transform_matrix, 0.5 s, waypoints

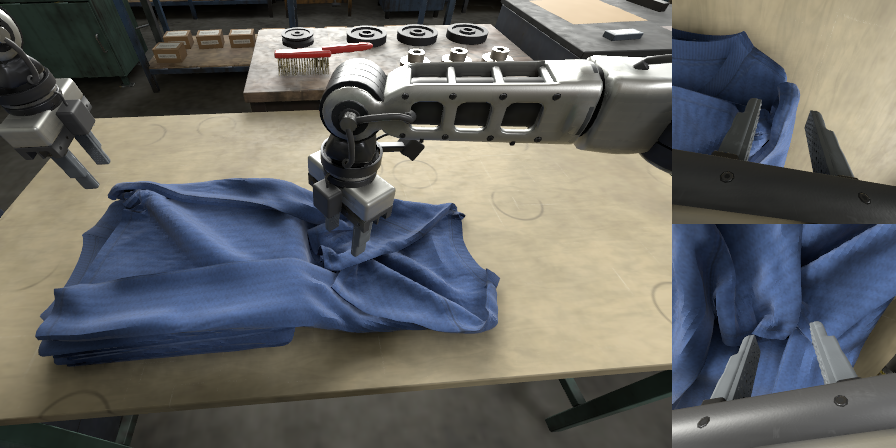R 416 -13 893, 1 3 -100, -77 -63 -3, 49. L 518 386 932, 11 0 -99, 99 8 11, 43. Base. Head 0 49. Camera 118 0 1254, 66 0 -75, 0 -100 0
right matrix: 0.632 -0.775 0.012 0.416 -0.775 -0.631 0.027 -0.013 -0.014 -0.026 -1.000 0.893; gripper: 0.049
left matrix: -0.081 0.991 0.108 0.518 0.997 0.081 0.004 0.386 -0.005 0.108 -0.994 0.932; gripper: 0.043
base: 0.000 0.000 0.000
head: 0.000 0.850

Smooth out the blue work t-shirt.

right matrix: 0.251 -0.968 0.002 0.415 -0.968 -0.251 0.001 -0.006 0.000 -0.002 -1.000 0.863
left matrix: -0.081 0.994 0.072 0.529 0.997 0.081 0.003 0.391 -0.003 0.072 -0.997 0.896
